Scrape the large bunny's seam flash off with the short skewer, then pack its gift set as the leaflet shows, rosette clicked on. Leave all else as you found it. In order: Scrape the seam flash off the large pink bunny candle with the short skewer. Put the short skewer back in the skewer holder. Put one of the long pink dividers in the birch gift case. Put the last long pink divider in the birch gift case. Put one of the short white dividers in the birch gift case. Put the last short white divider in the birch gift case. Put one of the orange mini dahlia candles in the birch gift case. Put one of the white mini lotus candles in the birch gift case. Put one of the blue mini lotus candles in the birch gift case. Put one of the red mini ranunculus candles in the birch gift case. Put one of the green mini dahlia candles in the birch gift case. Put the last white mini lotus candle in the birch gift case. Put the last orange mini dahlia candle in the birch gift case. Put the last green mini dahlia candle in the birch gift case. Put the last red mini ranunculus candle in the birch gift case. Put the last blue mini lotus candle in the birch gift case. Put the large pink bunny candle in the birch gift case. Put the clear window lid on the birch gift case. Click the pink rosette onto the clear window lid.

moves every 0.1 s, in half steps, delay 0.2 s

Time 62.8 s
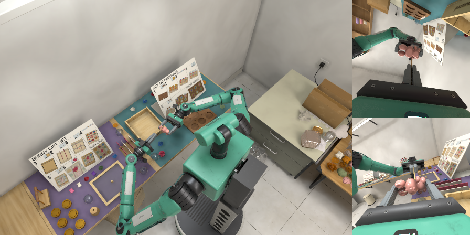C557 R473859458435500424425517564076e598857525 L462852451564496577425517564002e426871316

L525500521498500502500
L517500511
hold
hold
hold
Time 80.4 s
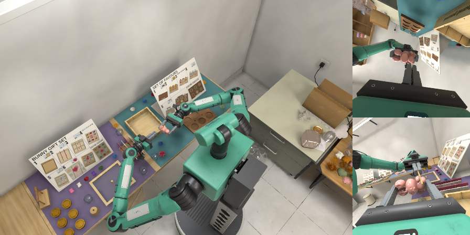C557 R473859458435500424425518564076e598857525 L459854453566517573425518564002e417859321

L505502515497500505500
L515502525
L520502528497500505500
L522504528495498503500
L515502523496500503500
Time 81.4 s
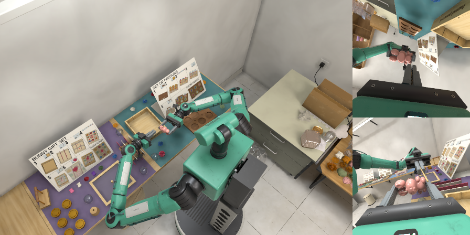C557 R473859458436500424425517563076e598857525 L457853454566522572425517564002e415857323

L464500452
L481510465
L497520478
L505524485
L507522486
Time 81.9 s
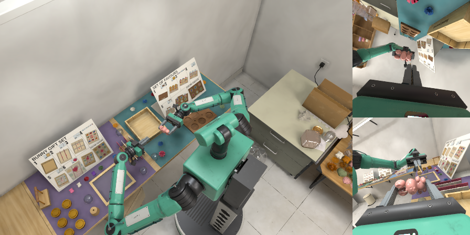C557 R473859458435500424425517564076e598857525 L450855444566522572425517564002e417854312

hold
L504502497
hold
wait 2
L509518496
L517536494
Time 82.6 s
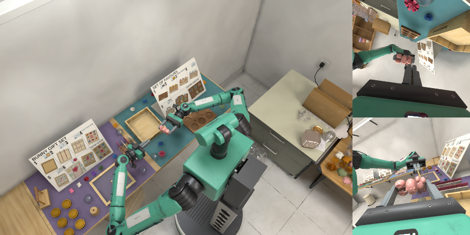C557 R473859458435500424425517564076e598857525 L451859442566522572425517564002e418855310

L521542494
L520536496
L522522510
L527508523
L529500533498500502500
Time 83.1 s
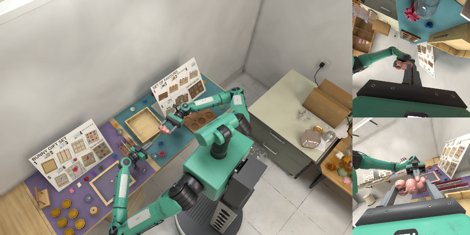C557 R473859458436500424425517563076e598857525 L455867442566522572425517564002e421860310

L531496532
L529488531502500498500
L525482530505500495500
L524486526505498497500
L525492521505498497500
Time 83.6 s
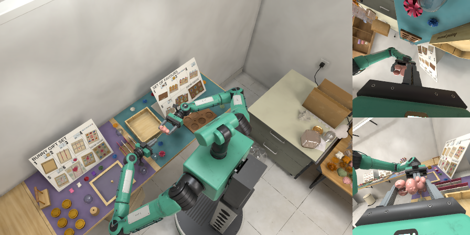C557 R473859458436500424425517563076e598857525 L462866450566521572425518564002e420863319

L529492521505498495500
L524490517505500495500
L509490502505500497500
L490492484505498497500
L480492473505498497500
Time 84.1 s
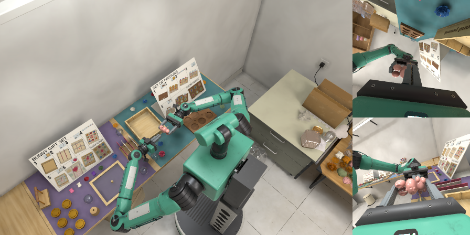C557 R473859458435500424425517564076e598857525 L468865456566517573425518564002e420865323

L478492472505498495500
L476494474
L481496475504498497500
L496494493504498497500
L512492510504498497500
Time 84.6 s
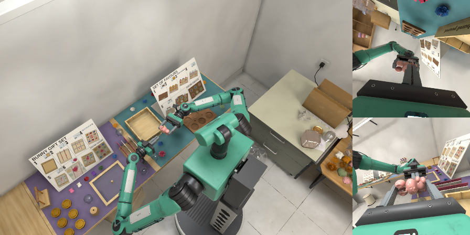C557 R473859458436499424425517563076e598857525 L463864449566512574425517564002e423866316

L523492520505498497500
L529494523e501514526
L534494524505500495500e502514530
L528494519
L515496501505502497500
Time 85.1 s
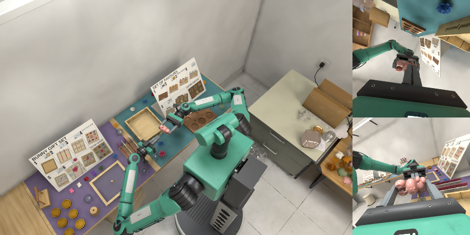C557 R473859458436500423425517563076e599857525 L467863454565509576424517563002e423868320

L498496480505502497500
L490496469
L487494466505502497500
L487494466
L489494468505504495500
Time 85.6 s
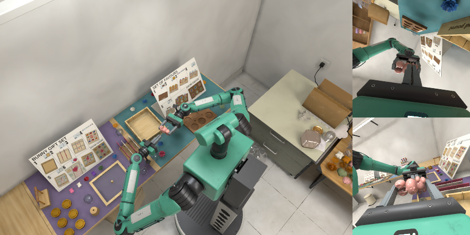C557 R473859457436499423424517563076e598857525 L466863451564507576424517562002e425869316

L503494487503502495500
L518496508504500497500
L527494521504500497500
L527496523504500497500
L525496521504498497500
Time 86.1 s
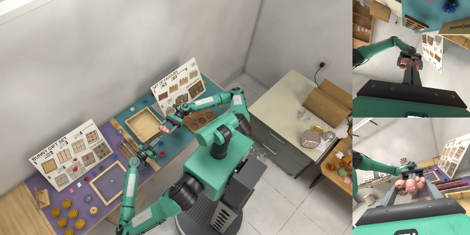C557 R473859458435500424425517564076e598857525 L467862449565502576425517564002e427871315

L522494518504498497500
L508494500504498497500
L492494481504500497500
L482492471504500497500
L480492472505498497500
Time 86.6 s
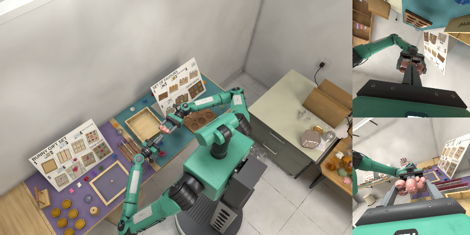C557 R473859458435500424425517563076e598857525 L471861451565499576425518564002e429874317

L482494471505498497500
L482494473504498497500
L489494484
hold
L500498498
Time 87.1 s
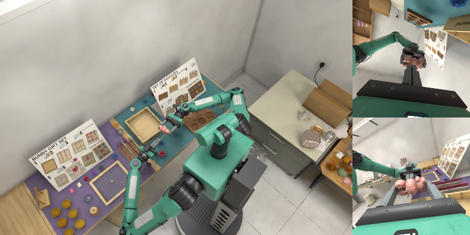C557 R473859458435500424425517564076e598857525 L466860445564496577425517564002e431873310

hold
L502496500
L512496508504498497500
L522498516
L527498521505500497500
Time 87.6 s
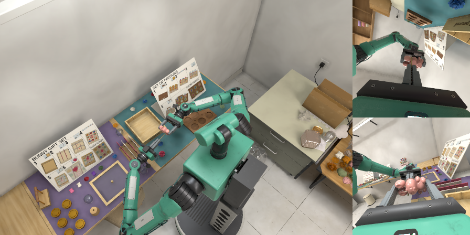C557 R473859458435500424425517564076e598857525 L466860445564496577425517564002e431874310

L529498521504500497500
L531498520504500497500
L528498515504502497500
L514498499504504497500
L498498480504502497500
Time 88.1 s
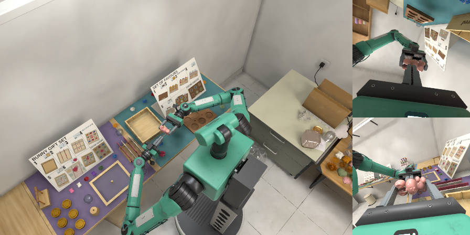C557 R473859458436500423424518563076e598857525 L472860451562492578424517563002e433878316

L489496468504502497500
L486494464505502497500
L488494464
L491494467505504497500
L507492484505506495500
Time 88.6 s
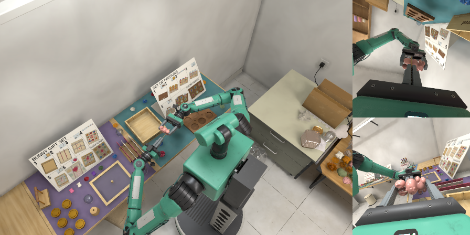C557 R473859457436499423424518563076e598857525 L469861446561489579423517561002e436878310

L523492503505506495500
L533492513505508497500
L538492517507508496500
L535490519507506494500
L524494517
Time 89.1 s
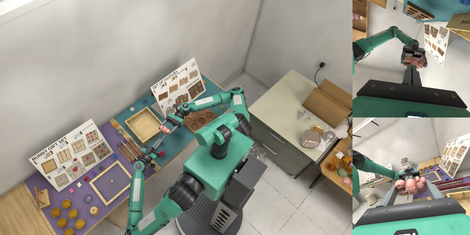C557 R474859458436499423424518563076e598857525 L472860446561487578424517562003e438881312

L500502492e501498494
L478510464
L463510448
L460502447
L459498449
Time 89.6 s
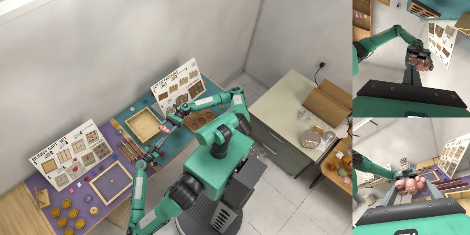C557 R473859458436500424425517563076e598857525 L472861444562483577425517564002e440881308

L460498455
L469490478
L476480503
L474468522
L469460529
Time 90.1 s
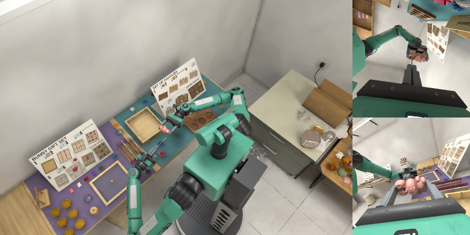C557 R473859458435500424425517564076e598857525 L462860434562483577425517564002e440877300

L466456532
L467458529
L476466521
L482478514
L493488506
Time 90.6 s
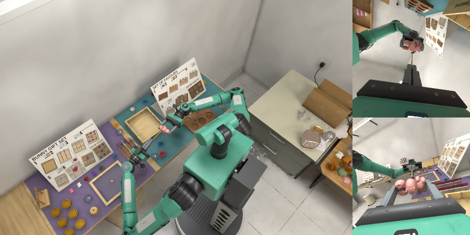C557 R473859458436500424425517563076e598857525 L453849442562483577425517564002e432875309

L500494500
hold
hold
L513498514
L524500528
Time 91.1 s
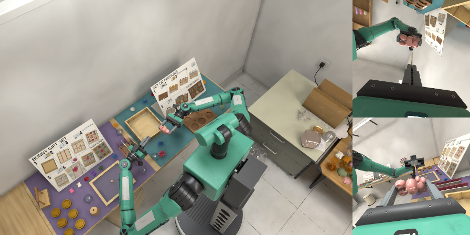C557 R473859458435500424425517564076e598857525 L452848443562483577425517564002e432874310

L531498532
L531500532
L530506528498500502500
L530514524495500505500
L529512521495500505500
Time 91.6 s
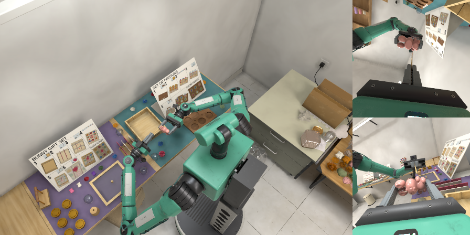C557 R473859458435500424425517564076e598857525 L459848452562484577425517564002e431877318

L527504521495500505500e482486522
L529504521495502503500
L524502516495502505500
L508504498
L492504481495500503500
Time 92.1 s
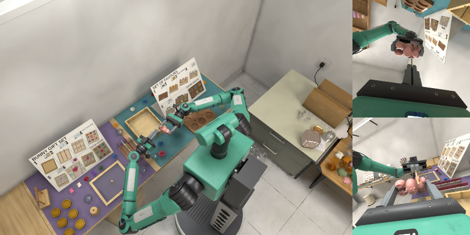C557 R473859458435500424425517564076e599857525 L466850458563489577425517564002e428875324

L484504471495502503500
L479504470497502505500
L480504472496500503500
L483502475496500503500
L498502492
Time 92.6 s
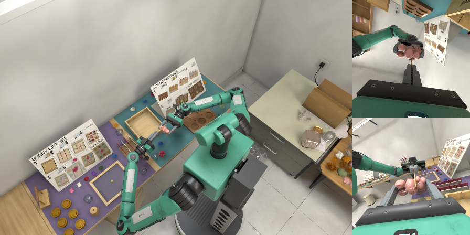C557 R473859458435500424425517564076e598857525 L463851452564493576425517564002e426871318

L514502509497500505500
L526502519495500505500
L531502522
L535500521496504503500
L535498519496504503500
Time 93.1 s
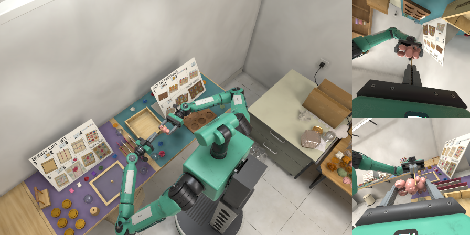C557 R474859459435500424425517564076e599857525 L464852453563497578424517563002e425870319

L521498502496504503500
L505498483496504503500
L494498471496506503500
L489498466496506503500
L488500464
